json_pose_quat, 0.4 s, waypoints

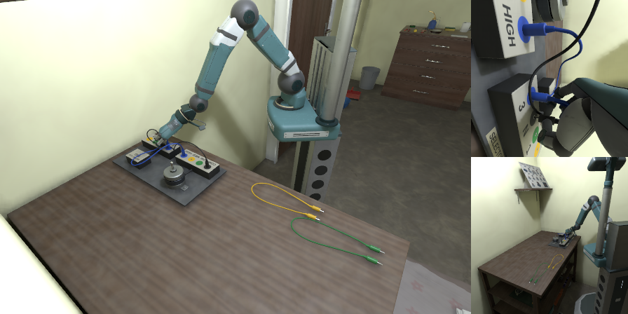R 629 154 71, 63 -34 -70, 50 86 4, 1, tips 17 33 107, 22 55 110, 6 45 63. Base. Camera 327 1087 667, -2 -80 -60, -100 3 -2
{"arm": {"position": [0.629, 0.154, 0.071], "rotation": [0.380, 0.248, 0.887, -0.085], "gripper": 0.001, "thumb": [0.017, 0.033, 0.107], "index": [0.022, 0.055, 0.110], "middle": [0.006, 0.045, 0.063]}, "base": [0.000, 0.000, 0.000]}

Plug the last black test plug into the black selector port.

{"arm": {"position": [0.626, 0.152, 0.066], "rotation": [0.379, 0.247, 0.888, -0.086], "gripper": 0.000, "thumb": [0.018, 0.041, 0.103], "index": [0.021, 0.043, 0.103]}, "base": [0.001, 0.000, 0.000]}
